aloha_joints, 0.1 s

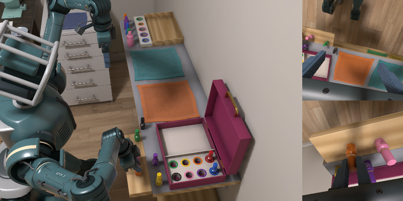R joints 130 45 -127 137 -100 64 -90, 384 -169 854, 38 0 -93, 0 100 0, 16. L joints 158 35 -112 96 -35 105 -122, 317 154 1155, 0 0 -100, 0 100 0, 110. Torso joints 250. Base. Camera 318 -872 1910, 12 70 -70, 99 -17 -1
[2.754, 0.605, -1.952, 1.675, -0.603, 1.840, -2.125, 1.00, 2.263, 0.788, -2.222, 2.385, -1.742, 1.118, -1.578, 0.15, 0.250, 0.000, 0.000, 0.000]

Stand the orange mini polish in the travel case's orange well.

[2.754, 0.606, -1.952, 1.676, -0.603, 1.839, -2.125, 1.00, 2.300, 0.801, -2.193, 2.378, -1.677, 1.142, -1.617, 0.10, 0.250, 0.000, 0.000, 0.000]
